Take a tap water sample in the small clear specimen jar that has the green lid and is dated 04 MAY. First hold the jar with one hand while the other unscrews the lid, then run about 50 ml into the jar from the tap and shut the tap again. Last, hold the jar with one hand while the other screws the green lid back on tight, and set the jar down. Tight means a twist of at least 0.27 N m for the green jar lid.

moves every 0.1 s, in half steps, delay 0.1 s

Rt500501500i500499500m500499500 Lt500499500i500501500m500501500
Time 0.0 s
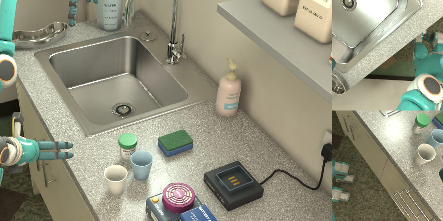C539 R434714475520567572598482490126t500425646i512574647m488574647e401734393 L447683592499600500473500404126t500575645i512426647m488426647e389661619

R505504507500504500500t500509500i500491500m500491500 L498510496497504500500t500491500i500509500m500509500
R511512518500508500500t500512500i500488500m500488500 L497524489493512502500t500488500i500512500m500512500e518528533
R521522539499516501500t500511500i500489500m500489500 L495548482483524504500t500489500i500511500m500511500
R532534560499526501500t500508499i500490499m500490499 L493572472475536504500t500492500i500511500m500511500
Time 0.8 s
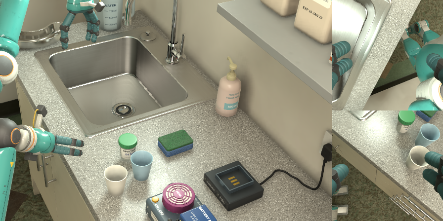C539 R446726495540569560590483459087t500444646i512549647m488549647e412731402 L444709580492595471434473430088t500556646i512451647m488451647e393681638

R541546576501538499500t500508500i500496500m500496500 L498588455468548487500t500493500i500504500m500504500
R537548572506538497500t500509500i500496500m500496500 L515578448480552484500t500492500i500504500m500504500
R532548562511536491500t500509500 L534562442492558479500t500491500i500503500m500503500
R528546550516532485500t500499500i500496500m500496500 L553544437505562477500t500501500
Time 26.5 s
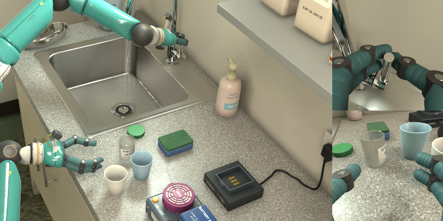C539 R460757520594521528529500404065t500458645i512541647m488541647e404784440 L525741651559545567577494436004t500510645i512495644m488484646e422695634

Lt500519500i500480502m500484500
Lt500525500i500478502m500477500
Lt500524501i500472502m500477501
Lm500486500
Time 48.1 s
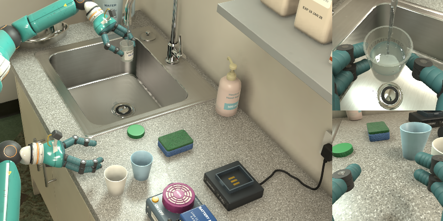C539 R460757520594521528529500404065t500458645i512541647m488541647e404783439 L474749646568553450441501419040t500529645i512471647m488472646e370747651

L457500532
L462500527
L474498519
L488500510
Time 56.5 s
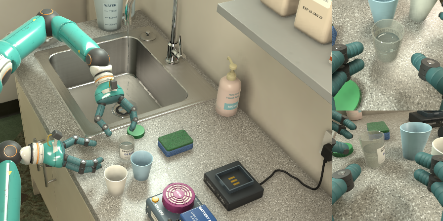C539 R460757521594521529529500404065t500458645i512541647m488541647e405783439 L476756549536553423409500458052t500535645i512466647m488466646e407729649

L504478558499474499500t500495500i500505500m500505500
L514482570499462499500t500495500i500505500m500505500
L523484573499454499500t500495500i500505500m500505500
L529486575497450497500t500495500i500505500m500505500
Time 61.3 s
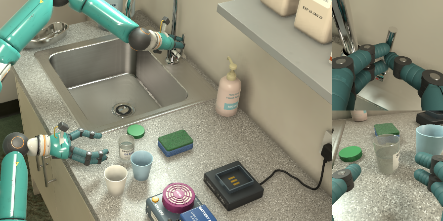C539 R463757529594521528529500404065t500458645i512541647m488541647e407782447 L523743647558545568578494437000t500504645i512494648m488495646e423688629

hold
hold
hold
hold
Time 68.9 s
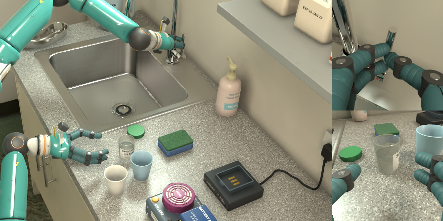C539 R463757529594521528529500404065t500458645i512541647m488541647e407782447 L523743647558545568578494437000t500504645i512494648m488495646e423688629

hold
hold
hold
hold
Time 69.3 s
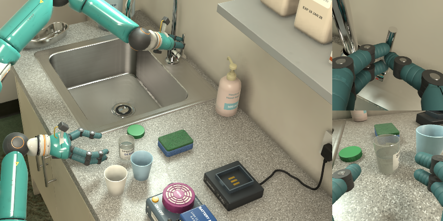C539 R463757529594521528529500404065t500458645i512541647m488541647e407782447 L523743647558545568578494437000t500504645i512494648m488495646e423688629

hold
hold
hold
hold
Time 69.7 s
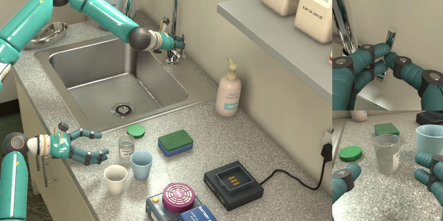C539 R463757529594521528529500404065t500458645i512541647m488541647e407782447 L523743647558545568578494437000t500504645i512494648m488495646e423688629

hold
hold
hold
hold
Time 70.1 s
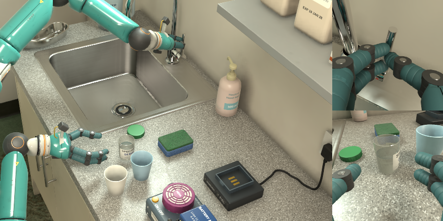C539 R463757529594521528529500404065t500458645i512541647m488541647e407782447 L523743647558545568578494437000t500504645i512494648m488495646e423688629

hold
hold
hold
hold
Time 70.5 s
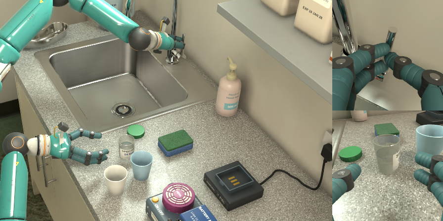C539 R463757529594521528529500404065t500458645i512541647m488541647e407782447 L523743647558545568578494437000t500504645i512494648m488495646e423688629

hold
hold
hold
hold
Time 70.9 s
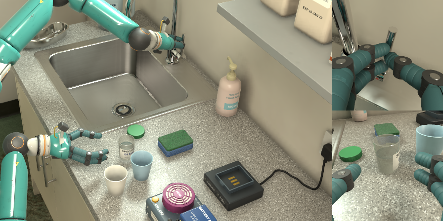C539 R463757529594521528529500404065t500458645i512541647m488541647e407782447 L523743647558545568578494437000t500504645i512494648m488495646e423688629

hold
hold
hold
hold
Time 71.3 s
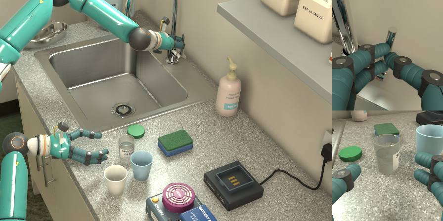C539 R463757529594521528529500404065t500458645i512541647m488541647e407782447 L523743647558545568578494437000t500504645i512494648m488495646e423688629

hold
hold
hold
hold
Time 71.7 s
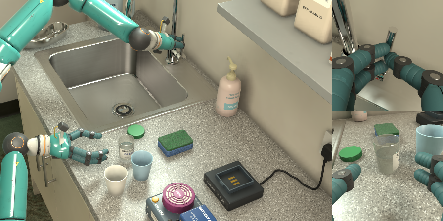C539 R463757529594521528529500404065t500458645i512541647m488541647e407782447 L523743647558545568578494437000t500504645i512494648m488495646e423688629

hold
hold
hold
hold
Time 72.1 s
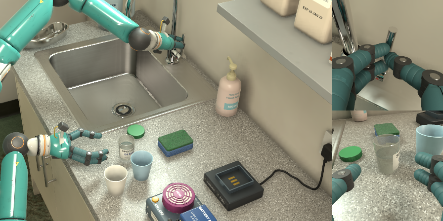C539 R463757529594521528529500404065t500458645i512541647m488541647e407782447 L523743647558545568578494437000t500504645i512494648m488495646e423688629

hold
hold
hold
hold
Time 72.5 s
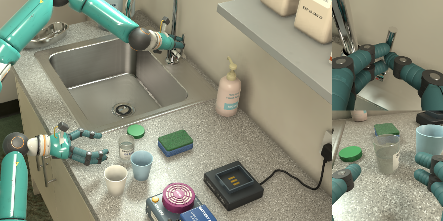C539 R463757529594521528529500404065t500458645i512541647m488541647e407782447 L523743647558545568578494437000t500504645i512494648m488495646e423688629

hold
hold
hold
R509504502 L500496492t500499499i500506498
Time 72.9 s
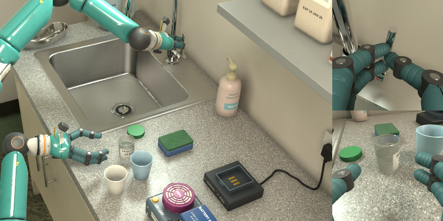C539 R463757529594521529529500404065t500458645i512541647m488541647e407782447 L523742647558545568578494437000t500504645i512494648m488495646e423688629

R519510506 L488490481t500508501i500496500m500492501
R532520510 L472486463492498500500t500520502i500483500m500477501
R540524512 L454488447480496498500t500531501i500468500m500473501
R544526514e509492502 L441498432466492496500t500524500i500474499m500473499
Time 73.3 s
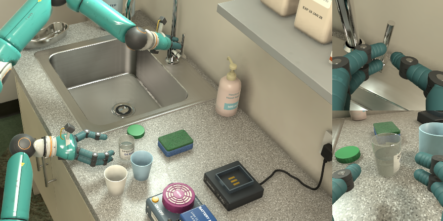C539 R469761531594521528529500404065t500458645i512541647m488541647e407782448 L517740640558549565578489439026t500522647i512480648m488477648e419692635

R546524515 L436512422454488493500t500520499i500479499m500482499
R544518514 L433518416446486494500e492600539
R539512511 L430520414443484494500e491584527
R526506507 L431518415445482495500e498562514
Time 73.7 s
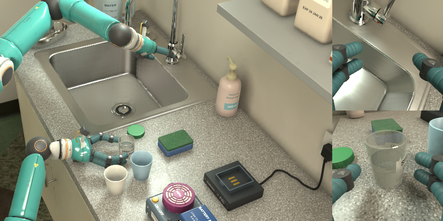C539 R479765534594521528529500404065t500458645i512541647m488541647e409780449 L503743622555568548582465455064t500541646i512460647m488460647e416712644

R514504505 L438520413448482498500e502542507
R507502504 L456520418456484506500
R503502500 L473518423467486513500
L482510434474486514500
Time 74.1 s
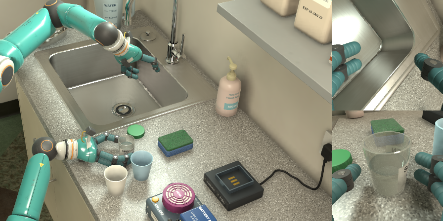C539 R481766535594521529529500404065t500458645i512541647m488541647e410780450 L493748604548582531587456478065t500542646i512460647m488460647e418712643

L488508454482488513500
L494506465488490510500e477332433
L499506466491492510500e493388437
L501508466491496510500e508444453
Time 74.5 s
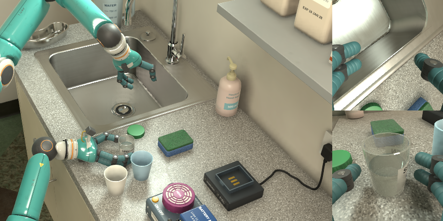C539 R481766534594521528529500404065t500458645i512541647m488541647e410780450 L491749595539588526592462490065t500542646i512460647m488460647e416683631

L502508469491496510500e510464463
L499506469492494509500e511472467
L497504468492494509500e514480470
L498510446485490516500e525476455
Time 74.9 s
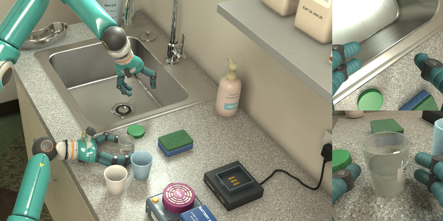C539 R481766534594521528529500404065t500458645i512541647m488541647e410780450 L490751588532592522595469496065t500542646i512460647m488460647e418676623

L498518417476482527500e546486441
L496522398473478532500e560506444
L493524398473480532500e560524455
L494518421477484525500e547528473
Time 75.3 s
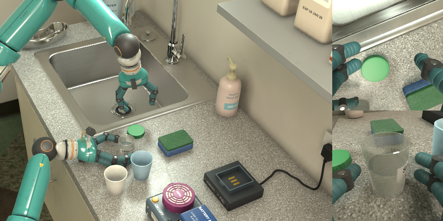C539 R481766534594521528529500404065t500458645i512541647m488541647e410780450 L489755568509599508599490514065t500542646i512460647m488460647e430676611

L496512448484488518500e530522482
L499504472489494509500
L500502489
hold
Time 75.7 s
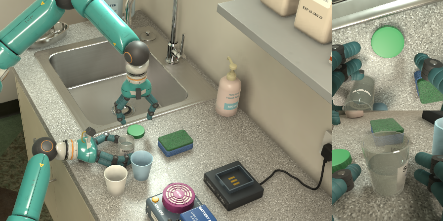C539 R481766534594521528529500404065t500458645i512541647m488541647e410780450 L488757560500600500598500520065t500542646i512460647m488460647e434679608

L499500501500500500500
hold
hold
hold
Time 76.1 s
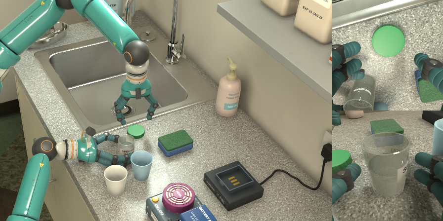C539 R481766535594521529529500404065t500458645i512541647m488541647e410780450 L488757560500600500598500520065t500542646i512460647m488460647e434679608

R499500501
hold
hold
Rt500502500i500498500m500498500 L500510503
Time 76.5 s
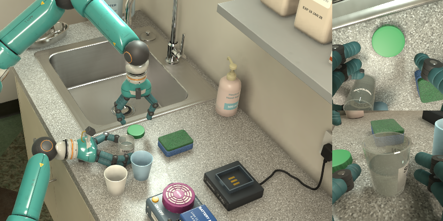C539 R481766535594521529529500404065t500458645i512541647m488541647e410780450 L488757560500600500598500520065t500542646i512460647m488460647e434679608

Rt500505500i500495500m500495500 L500520503
Rt500505500 L502534504
Rt500501500i500499500m500499500 L502544504e511518502
Rt500505499i500496499m500496499 L500544503e513524507
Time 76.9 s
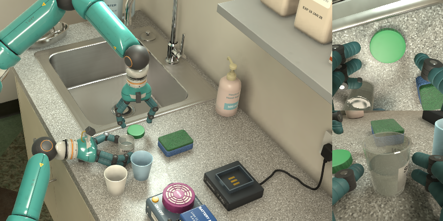C539 R481766535594521529529500404057t500462645i512537647m488537647e410780450 L488763561500600500598500520065t500542646i512460647m488460647e435681608

R503500500t500502500i500498500m500498500 L500538503e512520505
Rt500505500i500496500m500496500 L500528500
R504500501t500499500i500500501m500500501 L499518499
Rt500499500i500501500 L500510500
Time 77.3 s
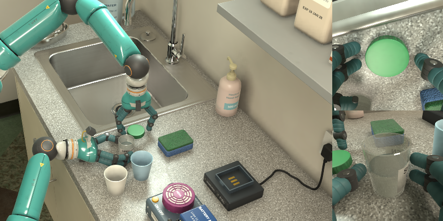C539 R481766535594521528529500404051t500466645i512534647m488534647e410779450 L488770561500600500598500520065t500542646i512460647m488460647e437684608

Ri500501500m500501500
hold
hold
Rt500504501i500495500m500495500 Lt500495500i500505500m500505500
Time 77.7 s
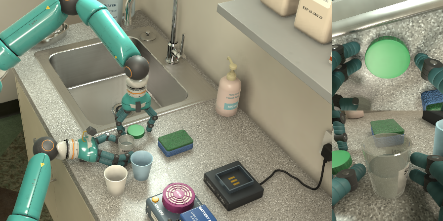C539 R481766535594521529529500404053t500465645i512535647m488535647e410779450 L488770561500600500598500520065t500542646i512459647m488460647e437684608

hold
Rt500505500i500495500m500495500 Lt500495500m500505500
Rt500505500i500494500m500495500 Lt500495500i500505500m500505500
Rt500505500i500494500m500495500 Lt500495500i500505500m500505500
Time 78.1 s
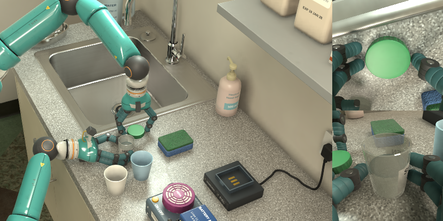C539 R481766535594521529529500404043t500469646i512530647m488530647e410779450 L488770561500600500598500520056t500536646i512462647m488464647e437684608

Rt500501500i500499500m500498500 Lt500495500i500505500m500505500
Rt500509497i500494498m500494498 Lt500495500i500505500m500505500
Rt500518494i500487496m500487496 Lt500500499i500505500m500501500
Rt500525491i500481494m500482494 Lt500501500i500505500
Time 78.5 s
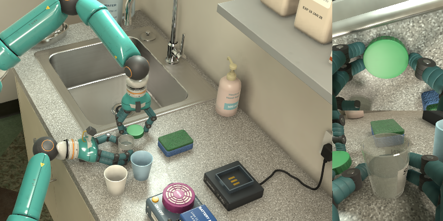C539 R481766535594521529529500404040t500471645i512528647m488528646e410779450 L488770561500600500598500520050t500533646i512466647m488466647e437684608

Rm500482495 Li500505500
Ri500481495m500481495 Li500505500
Lt500491498i500506499m500507499
Lt500481495i500512497m500514497
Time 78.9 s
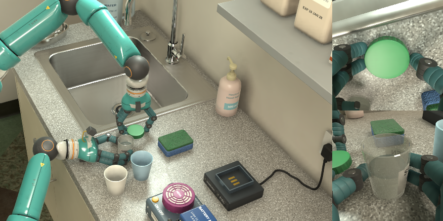C539 R481766535594521529529500404038t500472645i512527646m488528646e410779450 L488770561500600500598500520050t500534646i512468647m488467647e437684608

Lt500474492i500518495m500519496
Lt500476493
L500500500t500476492i500519495m500520495
hold
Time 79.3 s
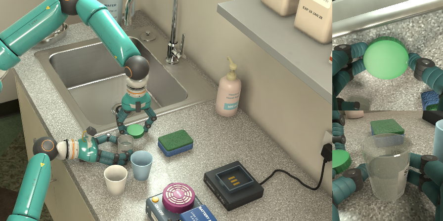C539 R481766535594521529529500404038t500472645i512527646m488528646e410779450 L488770562500600500598500520046t500531645i512469646m488468646e437684608

hold
L500490500
L500478500
L498458496
